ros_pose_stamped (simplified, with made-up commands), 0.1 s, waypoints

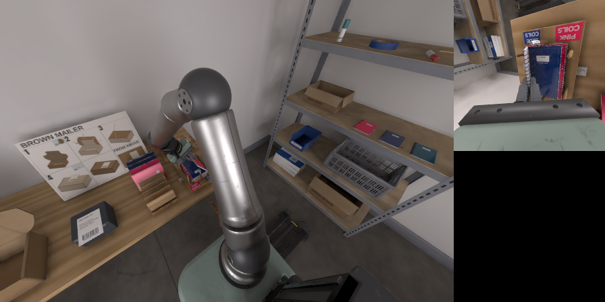R 497 -64 915, 1 -50 -87, 0 87 -50, 4. Base. Camera -3 101 1490, 55 -42 -72, -60 -80 0
pose: {position: {x: 0.4970, y: -0.0636, z: 0.9149}, orientation: {x: -0.001, y: 0.966, z: -0.260, w: 0.003}}
gripper: {position: 0.0038}
base: {forward: 0.0000, left: 0.0000, turn_left: 0.000}

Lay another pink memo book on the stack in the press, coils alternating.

pose: {position: {x: 0.4970, y: -0.0634, z: 0.9142}, orientation: {x: 0.004, y: 0.966, z: -0.259, w: 0.000}}
gripper: {position: 0.0855}
